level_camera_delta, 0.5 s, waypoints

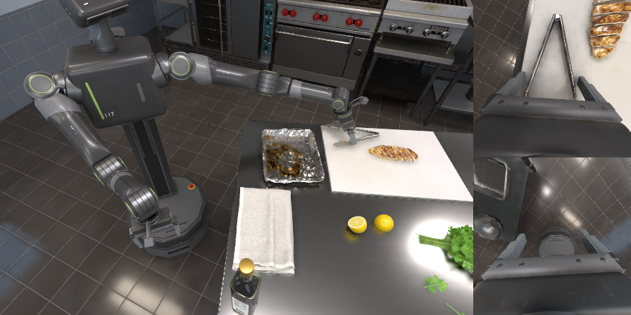R -260 804 394, 0 100 0, -94 0 -35, 110. L 493 800 883, 46 89 0, 1 -1 -100, 108. Camera 834, -1 73 68, 100 1 0

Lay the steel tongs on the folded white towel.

R500500500500500500500 L501502501501500499460
